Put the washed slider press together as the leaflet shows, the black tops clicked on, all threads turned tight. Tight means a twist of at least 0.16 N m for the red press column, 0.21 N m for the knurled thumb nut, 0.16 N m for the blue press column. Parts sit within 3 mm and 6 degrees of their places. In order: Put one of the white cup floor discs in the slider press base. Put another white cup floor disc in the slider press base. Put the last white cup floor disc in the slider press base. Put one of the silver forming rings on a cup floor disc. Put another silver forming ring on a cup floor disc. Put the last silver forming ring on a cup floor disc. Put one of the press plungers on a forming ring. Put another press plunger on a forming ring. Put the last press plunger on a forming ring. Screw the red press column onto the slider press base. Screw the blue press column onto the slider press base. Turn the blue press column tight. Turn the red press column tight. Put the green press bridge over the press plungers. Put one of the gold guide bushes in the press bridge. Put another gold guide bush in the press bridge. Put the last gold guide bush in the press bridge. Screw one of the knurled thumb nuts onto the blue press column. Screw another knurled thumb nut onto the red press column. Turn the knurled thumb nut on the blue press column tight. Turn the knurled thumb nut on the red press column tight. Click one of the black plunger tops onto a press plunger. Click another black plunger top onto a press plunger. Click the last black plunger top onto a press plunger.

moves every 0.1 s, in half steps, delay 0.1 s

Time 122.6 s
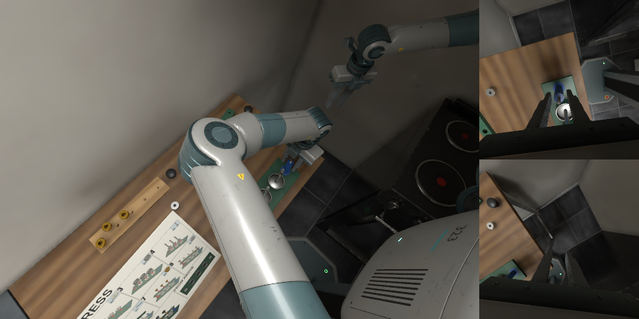C565 R603675391500600500599500516032e683582379 L563696340500600500569500427039e499591296

L492402486500470500500
L474404464500462500500
L452412438500456500503
L429428412500452500500
L416444394500452500500
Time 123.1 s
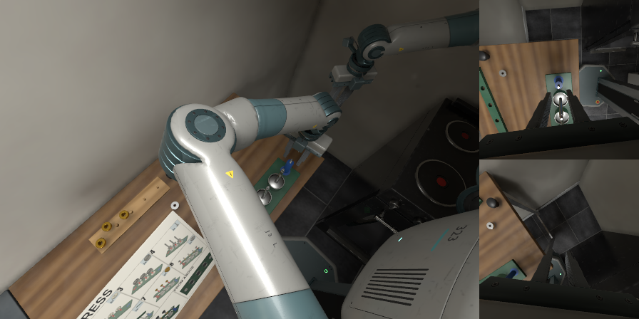C565 R603675392500600500599500516032e683582379 L560678336500600500583500444042e493579293

L408458385498452501500e402452421
L406466381497454499500e405456414
L405470379497454499500
L405470379497454499500
L405476379498454501500
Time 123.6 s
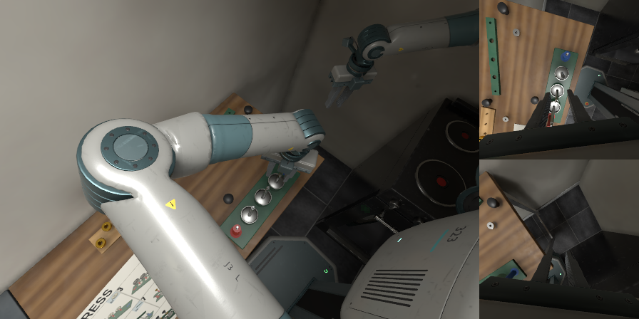C565 R603675391500600500599500516032e683582379 L543669316500600501596500472042e474568278

L404482378498454501503
L404500378498454501500e414494379
L407520383498454501500e423510383
L420554396498460501500e433536398
L436582415498468501500e446562421
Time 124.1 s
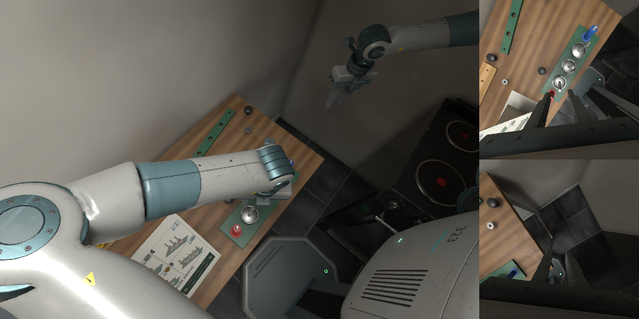C565 R603675391500600500599500516032e683582379 L525667293500600501600500503045e456565255

L458590441498478501500
L475580466
L490554483
L498528492500498500500
L500510496
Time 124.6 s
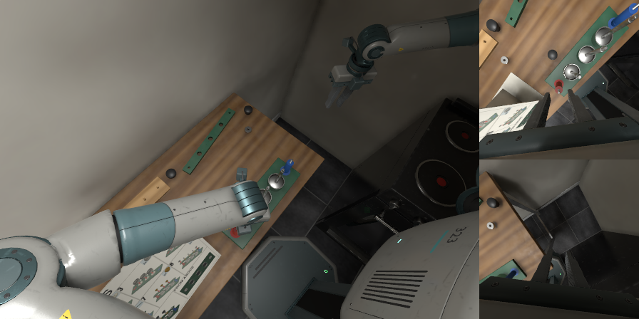C565 R603675391500600500599500516032e683582379 L516682282500600500598500518045e449577245

hold
hold
hold
hold
hold
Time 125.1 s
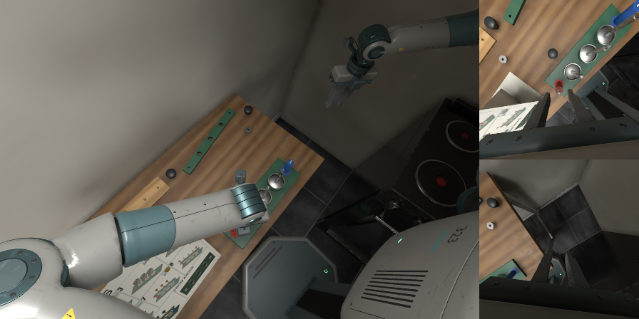C565 R603675391500600500599500516032e683582379 L516683282500600500598500519045e449578244

hold
L501514497
L501532497
L500564496
L500584496
L500584496
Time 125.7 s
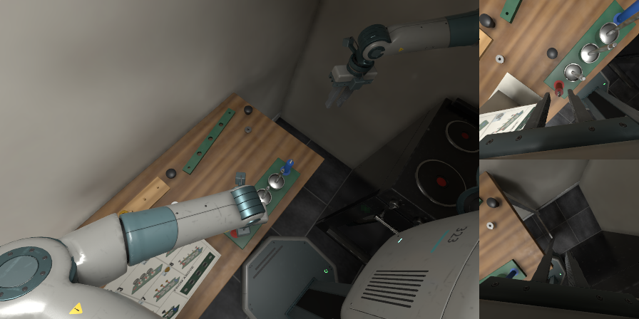C565 R603675391500600500599500516032e683582379 L516689282500600500598500519045e449582245

L501568497e504552507
L501542497e503530505
Le502514503
hold
hold
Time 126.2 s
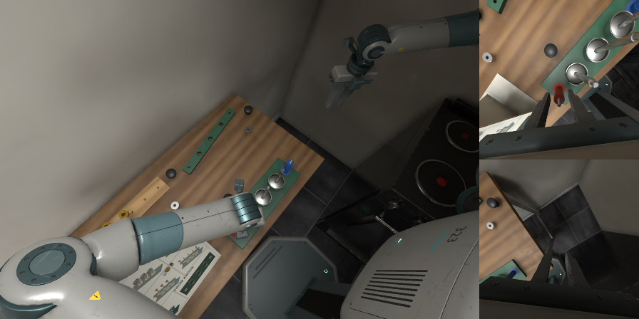C565 R603675391500600500599500516032e683582379 L516700282500600500598500519045e450592246

hold
R489498481
R474500464502500499503
R451502434
R433504410
R420506392
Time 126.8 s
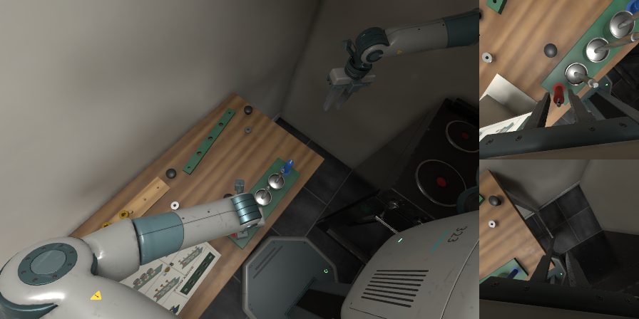C565 R600675388500600500599500516035e680582380 L516700282500600500598500519045e450592246

R414508383500498500505
R412508380e380498541
R411508378e372500539
R411508378499500503500e359502533
R411508378499500503504e349512524
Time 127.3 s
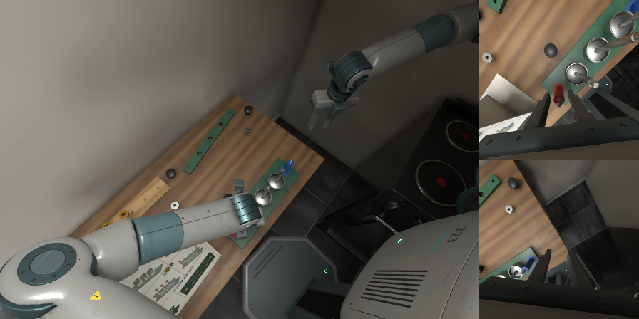C565 R583677367501600501599499516040e660582388 L516700282500600500598500519045e450592246

R411510378e344516518
R415516385498500501500e341520511
R432522405e368524501
R452528431
R471522459
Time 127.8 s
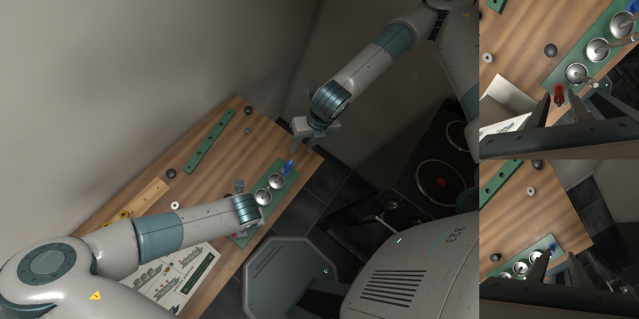C565 R567680345500600501599499516044e631585391 L516700282500600500598500519045e450592246

hold
hold
hold
R501500497
hold
